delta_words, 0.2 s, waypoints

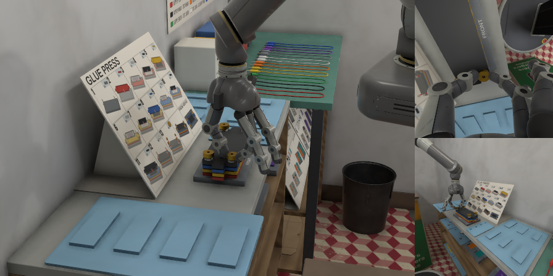R 51 539 1185, 1 100 0, 83 0 -55, 18, tips 0 -22 175, 30 95 176, 0 19 178, -30 97 176. Base. Camera 616, 0 39 92, 100 1 0

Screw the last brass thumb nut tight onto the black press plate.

R up 1 cw 16 close 14t500519492i500501499m500470485r500500500 B500500500
